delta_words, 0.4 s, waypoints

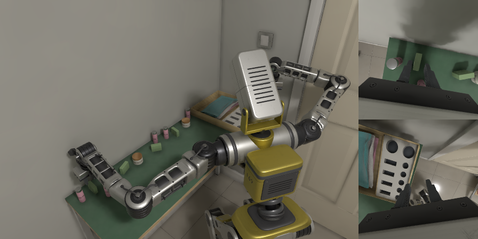R 443 704 1214, 3 98 17, 98 1 -21, 40. L -436 806 769, -25 94 23, 68 0 73, 31. Base. Camera 886, -3 56 83, 100 6 0

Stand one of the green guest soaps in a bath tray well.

R right 0 L left 6 down 48 away 6 B500500500
